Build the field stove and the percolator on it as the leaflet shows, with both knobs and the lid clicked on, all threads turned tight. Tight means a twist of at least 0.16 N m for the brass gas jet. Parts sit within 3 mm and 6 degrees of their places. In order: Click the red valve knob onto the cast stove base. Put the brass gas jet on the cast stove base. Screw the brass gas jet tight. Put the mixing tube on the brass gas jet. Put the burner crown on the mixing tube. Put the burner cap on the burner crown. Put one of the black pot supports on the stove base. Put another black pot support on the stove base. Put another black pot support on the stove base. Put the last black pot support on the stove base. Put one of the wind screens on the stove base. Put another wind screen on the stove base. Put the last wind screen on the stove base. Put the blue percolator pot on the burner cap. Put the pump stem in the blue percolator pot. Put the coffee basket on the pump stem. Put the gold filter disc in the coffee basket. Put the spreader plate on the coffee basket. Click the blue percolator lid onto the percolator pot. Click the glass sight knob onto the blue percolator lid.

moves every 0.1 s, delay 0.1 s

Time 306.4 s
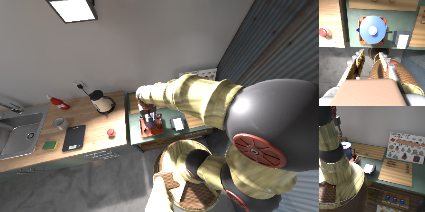C560 R488669319500600501595500531060e544533261

R505494481e511502487
R503497490e505503494
hold
hold
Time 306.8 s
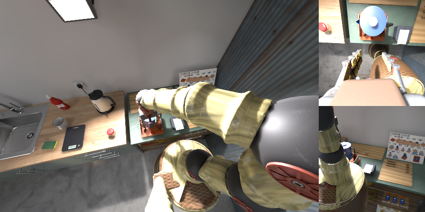C560 R489666314500600500595500531070e548533257

hold
hold
hold
hold
hold
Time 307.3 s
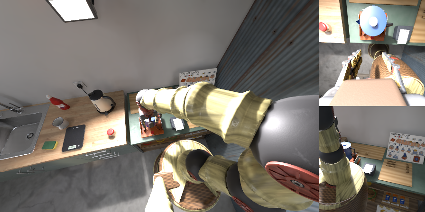C560 R490666314500600500595500531070e548533257

hold
hold
hold
hold
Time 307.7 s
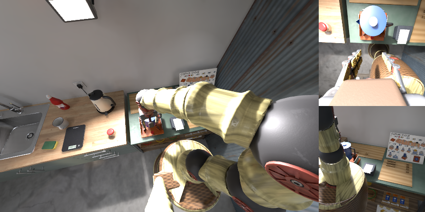C560 R489666314500600500595500531070e548533257

hold
hold
hold
hold
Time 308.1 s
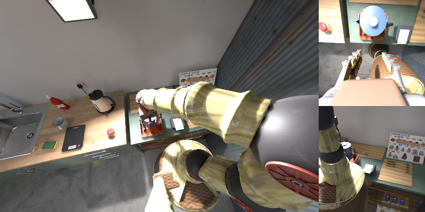C560 R490666314500600500595500531070e548533257

done
